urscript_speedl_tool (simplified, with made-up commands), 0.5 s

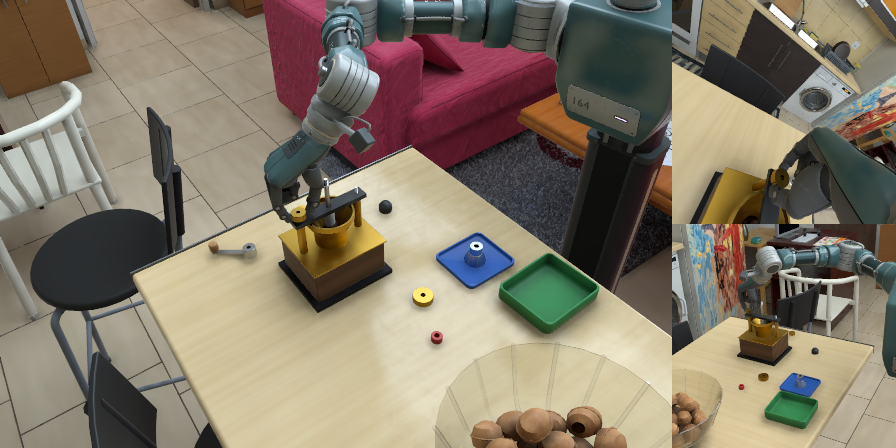R -104 627 721, 1 100 1, -94 1 -34, 8, tips 16 30 124, 15 63 125, 6 44 71, -10 40 63, -21 40 57. Camera 796, -5 67 74, 100 7 0

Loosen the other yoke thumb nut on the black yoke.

speedl(in_tool([0.002, 0.002, -0.001, 0.00, 0.00, -1.86]), a=5)
rq_move(255)
set_thumb([0.000, 0.000, 0.000])
set_index([0.000, 0.000, 0.000])
set_middle([0.000, 0.001, -0.009])
set_ring([0.000, 0.001, -0.009])
set_little([-0.002, 0.002, -0.006])
